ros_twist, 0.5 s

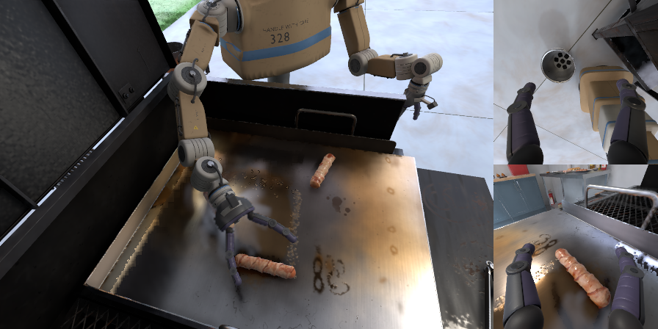R 706 -494 243, 94 13 -32, 10 -99 -12, 126, tips 0 -74 146, 0 74 147. L 452 279 115, 0 0 -100, 0 -100 0, 126, tips 0 75 146, 0 -74 147. Camera 944 -624 806, -64 29 -71, 47 88 -6

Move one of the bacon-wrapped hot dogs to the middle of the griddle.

right_twist: {linear: {x: -0.002, y: 0.000, z: -0.006}, angular: {x: 0.00, y: 0.00, z: 0.00}}
right_gripper: {position: 0.126}
right_thumb: {thumb_x: 0.000, thumb_y: 0.004, thumb_z: 0.000}
right_index: {index_x: 0.000, index_y: -0.004, index_z: 0.000}
left_twist: {linear: {x: 0.000, y: 0.000, z: -0.005}, angular: {x: 0.00, y: 0.00, z: 0.00}}
left_gripper: {position: 0.126}
left_thumb: {thumb_x: 0.000, thumb_y: 0.000, thumb_z: 0.000}
left_index: {index_x: 0.000, index_y: 0.000, index_z: 0.000}
